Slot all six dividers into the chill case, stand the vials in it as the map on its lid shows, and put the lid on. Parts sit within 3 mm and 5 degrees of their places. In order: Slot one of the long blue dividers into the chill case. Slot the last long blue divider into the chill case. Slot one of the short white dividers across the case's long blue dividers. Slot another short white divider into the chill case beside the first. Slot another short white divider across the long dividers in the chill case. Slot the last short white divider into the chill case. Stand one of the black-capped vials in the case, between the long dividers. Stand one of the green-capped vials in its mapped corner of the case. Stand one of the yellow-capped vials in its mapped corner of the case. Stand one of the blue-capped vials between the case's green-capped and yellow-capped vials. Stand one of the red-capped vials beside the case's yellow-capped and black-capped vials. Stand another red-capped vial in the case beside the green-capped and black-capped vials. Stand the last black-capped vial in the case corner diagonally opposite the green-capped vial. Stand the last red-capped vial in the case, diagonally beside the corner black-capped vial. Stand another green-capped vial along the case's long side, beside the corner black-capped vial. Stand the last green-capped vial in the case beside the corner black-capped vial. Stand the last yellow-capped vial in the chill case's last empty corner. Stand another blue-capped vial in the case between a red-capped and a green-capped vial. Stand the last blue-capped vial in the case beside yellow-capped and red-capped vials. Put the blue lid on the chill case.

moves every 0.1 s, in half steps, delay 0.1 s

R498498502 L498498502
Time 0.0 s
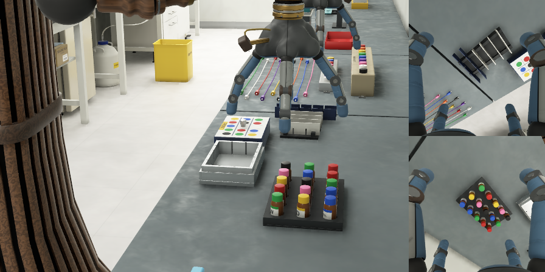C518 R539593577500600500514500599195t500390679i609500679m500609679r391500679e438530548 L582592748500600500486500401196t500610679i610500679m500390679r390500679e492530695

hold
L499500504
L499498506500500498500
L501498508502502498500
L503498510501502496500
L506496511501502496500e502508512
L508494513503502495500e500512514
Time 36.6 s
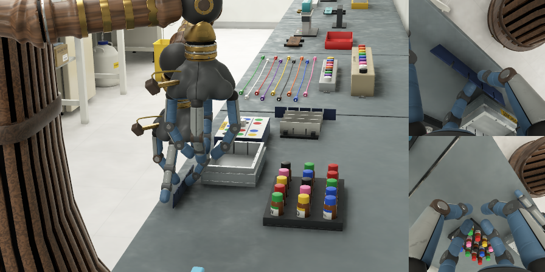C518 R497608560500600500514500599029t500476679i524500679m500524678r476500678e393538549 L483647623500600503403500524011t500516679i644500660m500485678r354500657e496540718

Lt500495500m500504501
Lt500495500m500505500
Lt500495500m500506500
Lt500495500m500506499
Lt500496498m500506497
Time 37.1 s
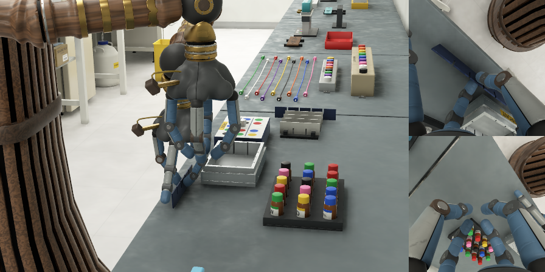C518 R497608560500600500514500599029t500476679i524500679m500524678r476500678e393538549 L483648623500600504403499523001t500510679i643500660m500489680r354500657e496540718

Lt500489492i500500499m500518488r503500503
L498494502t500481486i496500503m500529478r506500505
L501472504t500479484i493500505m500531475r508500506
L506448511t500479485i494500505m500531476r508500506
L522434529i496500503m500530477r508500506e535476532
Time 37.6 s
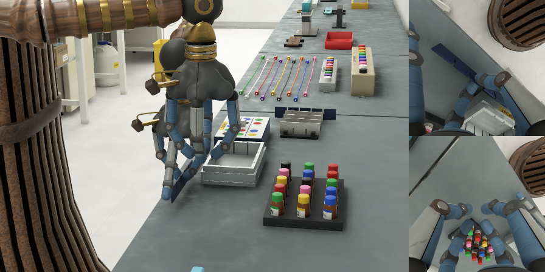C518 R497608560500600500514500599029t500476679i524500679m500524678r476500678e393538549 L484643624500600503403500523000t500508677i633500668m500492678r361500663e497539719

L537434549502498500500t500479486i498500501r508500505e543472547
L551450566504498499500r508500505e538478557
L559472575i498500501r508500505e531482564
L561488580504500499500i495500503r507500504e525484565
L561496580504500499500i494500503r507500504e519486564
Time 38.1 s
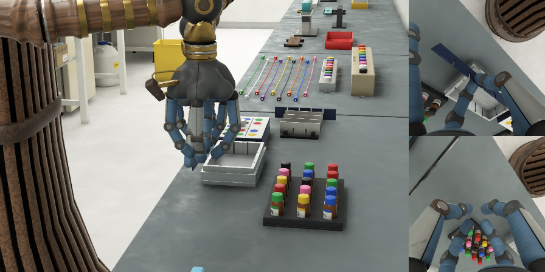C518 R497608560500600500514500599029t500476679i524500679m500524678r476500678e393538548 L497631639501600504402500522000t500508678i629500671m500492678r372500670e507534735

L561498578504500499500i495500503r507500504e516486560
L558500573504500499500i496500502r506500503e514486555
L539510551i496500502r506500503e506494531
L520520530r505500503
L506514513502500500500
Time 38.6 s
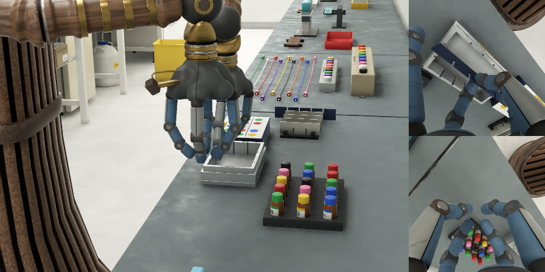C518 R497608561500600500514500599029t500476679i524500679m500524678r476500678e392538549 L511632657501600506402500522000t500508678i621500675m500492678r382500675e511530752

Li497500501
L498498500
Li497500501
Li497500501
hold
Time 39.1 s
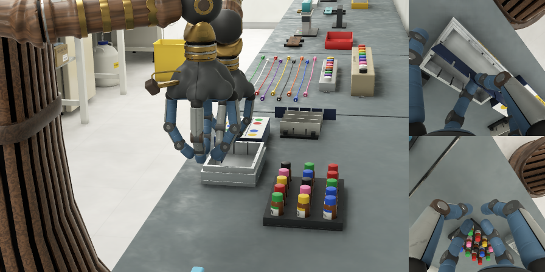C518 R496608560500600500514500599029t500476679i524500679m500524678r476500678e392538548 L512634658501600507402500522000t500508678i617500676m500492678r384500677e511531752

hold
L498498502
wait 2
L498506502500500502500
L498514502501500504500
L496514503
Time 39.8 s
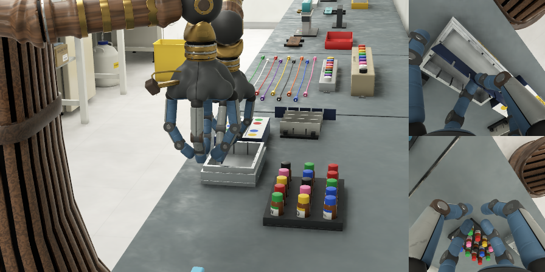C518 R496608560500600500514500599029t500476679i524500679m500524678r476500678e393538549 L512635658500600508402499522000t500508678i616500677m500492678r384500677e510531752

L496508503
L498504500
L498500498
L495500497
L495500497
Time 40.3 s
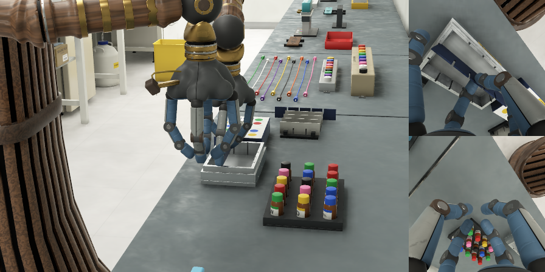C518 R497608560500600500514500599029t500476679i524500679m500524678r476500678e393538549 L512637657500600508402498522000t500508678i616500677m500492678r384500677e509532751

L498502500498500500500
L498504502496500501500
L498508502494500501500
L499512504494500501500
L499518506
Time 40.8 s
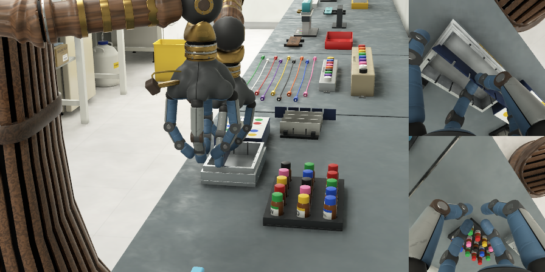C518 R497608560500600500514500599029t500476679i524500679m500524678r476500678e393538549 L512638657499600505403498522000t500508678i616500677m500492678r384500677e509533752

L501522506496500501500
L501522504e495504497
L501520504
L500514502
L500508502
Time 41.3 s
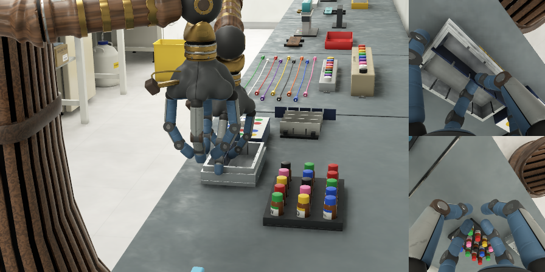C518 R496608560500600500514500599029t500476679i524500679m500524678r476500678e393538549 L511644658498600503403498522000t500508678i616500677m500492678r384500677e507535753

L501504504
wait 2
Lt500484489m500523484
Lt500494497m500508495
Lt500501500m500499500
L500502502t500501500m500499500
Lt500502500m500498500
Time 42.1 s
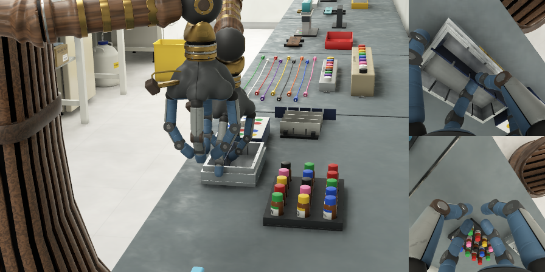C518 R496608560500600500514500599029t500476679i524500679m500524678r476500678e393538549 L512645658499600503403498522000t500510678i616500677m500491678r384500677e506536753

Lt500501499m500498500
Lt500503499m500496500
Lt500503499
hold
Li511500494m500498500r489500494
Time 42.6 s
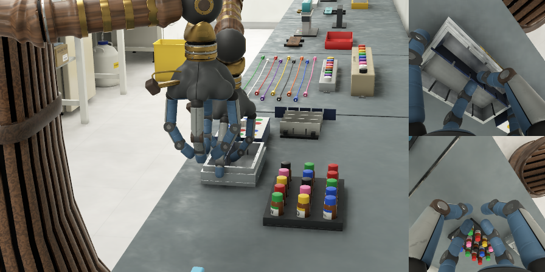C518 R497608560500600500514500599029t500476679i524500679m500524678r476500678e393538549 L512646658499600503403498522007t500514678i616500677m500487678r384500677e506536752

Lt500501501i517500491m500498501r481500489
Li517500490r480500488
Li515500490r481500487
Li512500491m500499500
Li509500493r492500494
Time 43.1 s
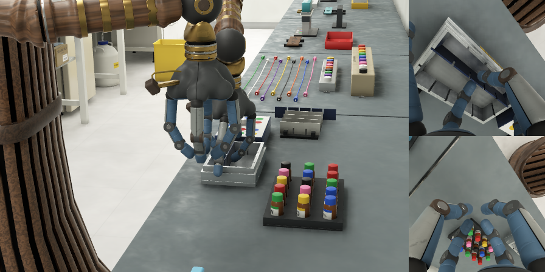C518 R497608560500600500514500599029t500476679i524500679m500524678r476500678e393538549 L512646658499600503403498522011t500515679i636500665m500485679r361500663e506536752

Li506500495r495500496
Li504500497
Li503500498
L499494504i503500498r499500499
L499470504
L501446508500496500500
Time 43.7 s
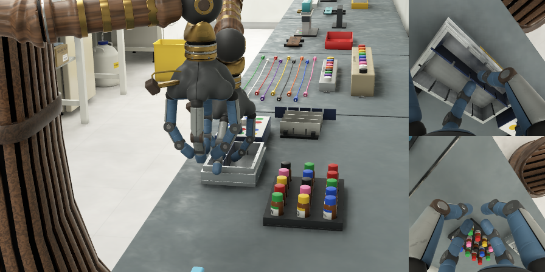C518 R497608560500600500514500599029t500476679i524500679m500524678r476500678e393538549 L512645658499600503403498522011t500515679i645500658m500484679r355500658e506536753

L514434528500488500500e519476534
L527436551500480500500e517474554
L542460573500472500500e503486568
L548488588500464500500e488498574
L551500594500462500500e482502575
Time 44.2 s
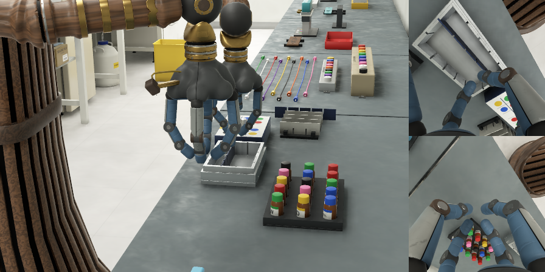C518 R497608560500600500514500599029t500476679i524500679m500524678r476500678e393538549 L518631668499600502400499508011t500515679i646500657m500484679r354500658e509531766

L553500594502462498500e479500569
L553498592502462498500e477500566
L553498592500462500500e476498562
L553500592500464500500e476498560
L553498592502464498500e475498554
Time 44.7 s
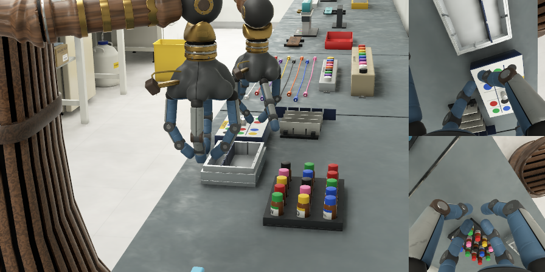C518 R496608560500600500514500599029t500476679i524500679m500524678r476500678e392538549 L533631693499600502405499470011t500515679i646500657m500484679r354500658e503531788

L551498592502462498500e475498550
L551498594500462498500e474496546
L553500594500462498500e475498540
L553498592500462498500e478498533
L551498590500464500500e482498529
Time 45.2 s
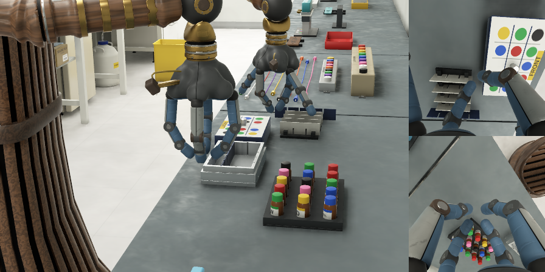C518 R497608560500600500514500599029t500476679i524500679m500524678r476500678e392538548 L548631719499600501422500438011t500515679i646500657m500484679r354500658e494530802

L553498592500464500500e483498525
L553498592500462498500e487496522
L551498592500462498500e488496518
L551498592502464498500e494496513
L551502590502464498500e497496508
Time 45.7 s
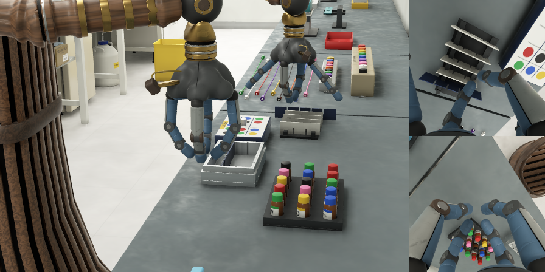C518 R497608560500600500514500599029t500476679i524500679m500524678r476500678e392538548 L564630744499600500449500414011t500515679i646500657m500484679r354500658e489529810

L545512581500466498500e502500500
L537524568500472498500e505504489
L522538539500484498500e505510481
L506542515
L500526502502500498500
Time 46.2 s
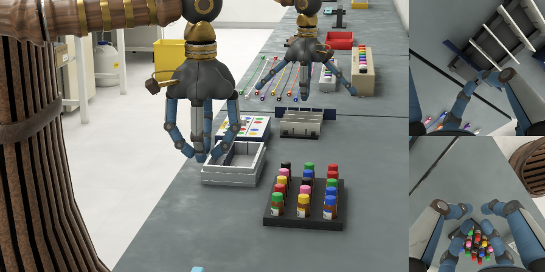C518 R497608561500600500514500599029t500476679i524500679m500524678r476500678e392538549 L575636764499600499475499403011t500515679i646500657m500484679r354500658e489530810

hold
hold
hold
hold
hold
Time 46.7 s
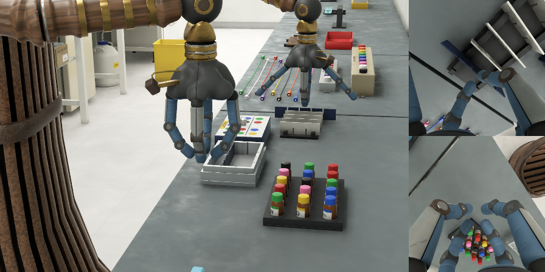C518 R496608561500600500514500599029t500476679i524500679m500524678r476500678e392538549 L575639764500600500476500403011t500515679i646500657m500484679r354500658e488531809

L498500500
L498500498
hold
hold
hold
L498510500
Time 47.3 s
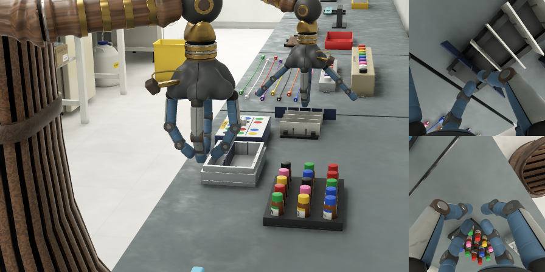C518 R497608560500600500514500599029t500476679i524500679m500524678r476500678e392538549 L576640764500600500475500403011t500515679i646500657m500484679r354500658e489531809

L496522499
L496526499
L498524500
L498514500
L498502500
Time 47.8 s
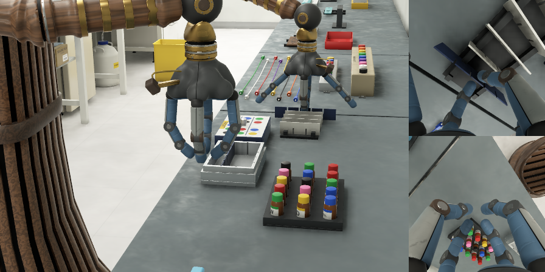C518 R497608561500600500514500599029t500476679i524500679m500524678r476500678e392538549 L575646763500600500475500403011t500515679i646500657m500484679r354500658e489534806

hold
hold
L498498502500498500500t500498500m500502500
Lt500496500m500505500
Lt500496500
Lt500495500m500505500
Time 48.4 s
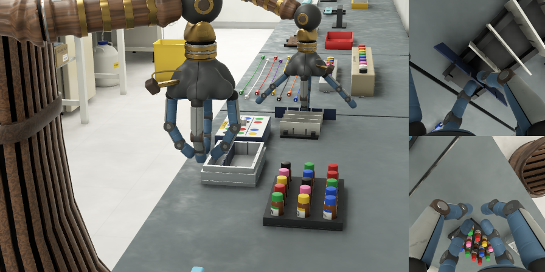C518 R497608561500600500514500599029t500476679i524500679m500524678r476500678e392538549 L575646763500600500476500403006t500513679i646500657m500487679r354500658e489534805

L498498500t500496500m500505500
Lt500495500m500505500
Lt500496497i499500501m500507495r501500501
L498494500t500488491i493500505m500519486r506500505
L496472501t500480485i493500506m500530476r508500506e506488511
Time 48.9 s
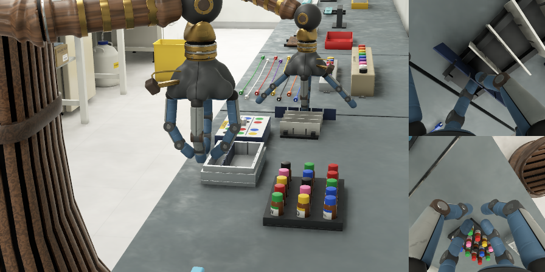C518 R496608560500600500514500599029t500476679i524500679m500524678r476500678e392538549 L575645763500600500476500403000t500509679i646500658m500491679r355500658e489534805

L493444495500502500500t500479485i492500506m500531476r508500506e503478524
L482430472500512500500i492500506m500530478r508500506e503478522
L470434446500522500500i492500506r508500506e506482513
L459460423500532502500i492500505r508500505e512490498
L451488408500538502500i492500505r508500505e518500481
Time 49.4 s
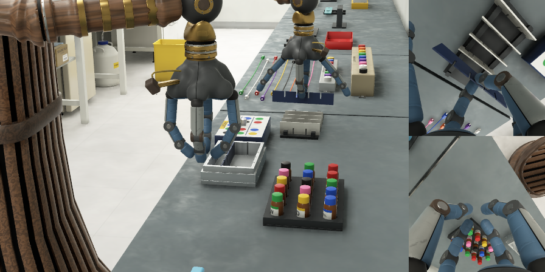C518 R496608561500600500514500599029t500476679i524500679m500524678r476500678e392538549 L571631755501600501465501406000t500508677i633500667m500492678r367500668e488529811

L450500402500540502500i492500505r508500505e521502473
L451500404500540502500i492500505r508500505e524502468
L449500404500540502500i491500505r509500505e525502464
L449500404500540500500e529502460
L449498406500540500500i494500503r506500503e530500455
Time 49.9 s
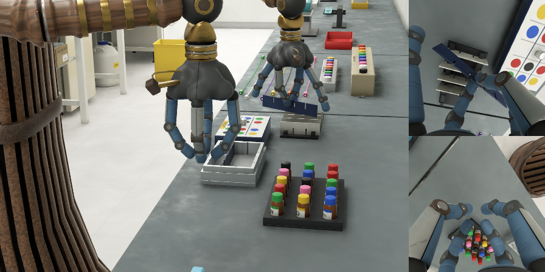C518 R497608560500600500514500599029t500476679i524500679m500524678r476500678e393538548 L557631727500600502432501427000t500508677i621500675m500492678r379500675e493530805

L449498406500540500500e532500451
L451498404500540502500e533502445
L451500404500540502500e534502439
L451500406500540502500e532498435
L449498406500540500500e531498431
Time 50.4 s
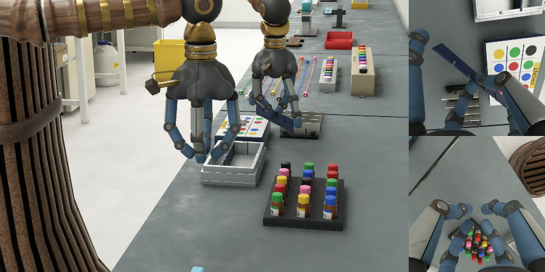C518 R497608560500600500514500599029t500476679i524500679m500524678r476500678e392538548 L544631700500600503409501459000t500508677i617500677m500492678r384500677e502530791

L449498406500538500500e528498427
L449498406500538502500e528498422
L451498408500540502500e525498418
L449500408500540502500e521498414
L451500408500540500500e518494413
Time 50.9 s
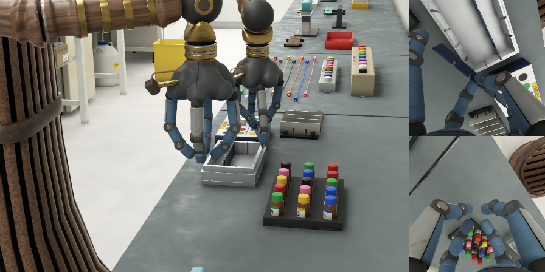C518 R497608560500600500514500599029t500476679i524500679m500524678r476500678e392538549 L530631673500600504400500497000t500508677i617500677m500492678r384500677e510529770

L454500413498536500500e513494416
L466508440498526502500
L482518468498514500500
L490514489
hold
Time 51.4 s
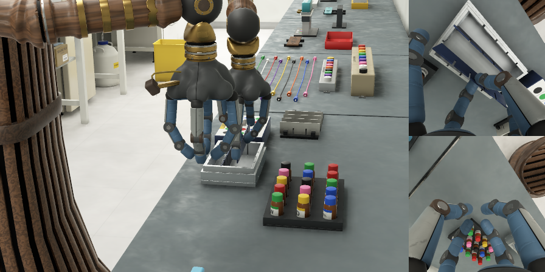C518 R496608560500600500514500599029t500476679i524500679m500524678r476500678e393538549 L521634655501600504402500522000t500508677i617500677m500492678r384500677e512529752

L499498504500500500500
hold
hold
L496504503
L494512503500500498500
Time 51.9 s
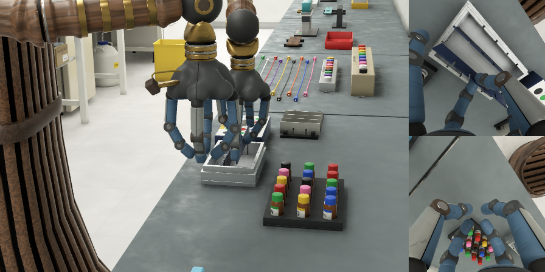C518 R497608560500600500514500599029t500476679i524500679m500524678r476500678e393538549 L521634656501600504402500522000t500508677i617500677m500492678r384500677e512529751

L496512503
L498508502
L498504500
L498502498
L497500496
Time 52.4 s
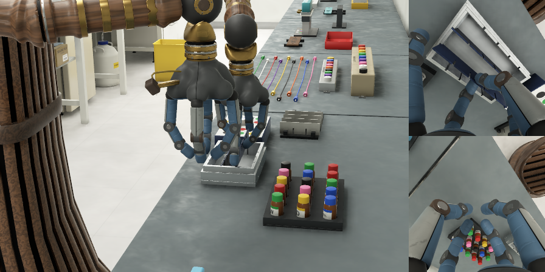C518 R497608560500600500514500599029t500476679i524500679m500524678r476500678e392538549 L520637655501600505402500522000t500508677i617500677m500492678r384500677e511530750

hold
L496500501498500500500
L496504501496500501500
L498508502494500501500
L499512504494500501500
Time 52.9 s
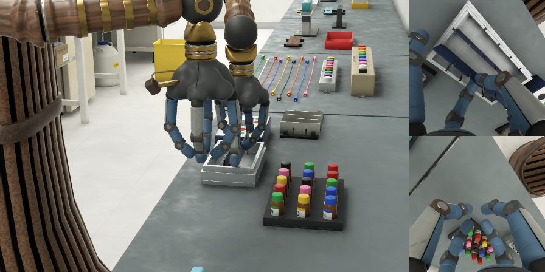C518 R497608560500600500514500599029t500476679i524500679m500524678r476500678e393538549 L521638655501600503402500522000t500508677i617500677m500492678r384500677e510531750

L497518505496500501500
L499522504
L499522504498500500500e497504494
L499520504
L498514502
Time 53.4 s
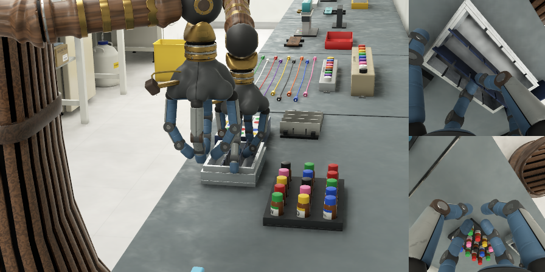C518 R496608560500600500514500599029t500476679i524500679m500524678r476500678e392538549 L520643655500600500402500522000t500508677i617500677m500492678r384500677e509533752

L498508502
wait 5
L501500504
hold
hold
Lt500485490i499500500m500523484
L499500504t500495497m500508495
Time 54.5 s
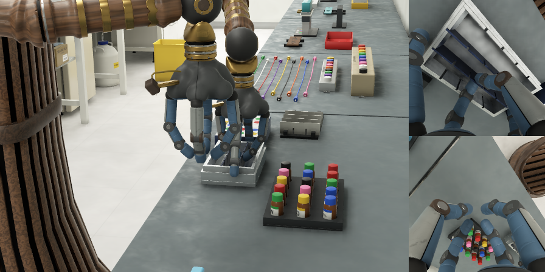C518 R496608560500600500514500599029t500476679i524500679m500524678r476500678e393538549 L520645656500600500402500522000t500508677i616500677m500492678r384500677e508534751

Lt500501500i501500500m500499500
Lt500501500i501500500m500499500
L498502502t500502500m500498500
Lt500502499m500498499
Lt500503499m500497499
Lm500496500
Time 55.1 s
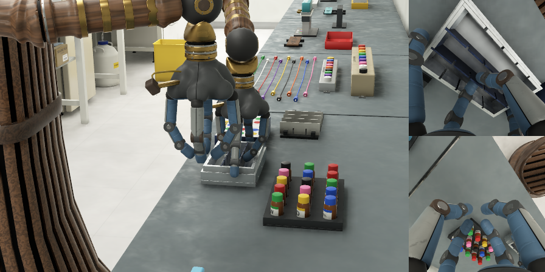C518 R497608560500600500514500599029t500476679i524500679m500524678r476500678e393538549 L521645656500600500402500522002t500511678i617500677m500490677r384500677e508534751

Lt500501500m500495501
Lm500495502
hold
Lm500495502
Lm500495503
Lm500495503
Lm500495503
hold
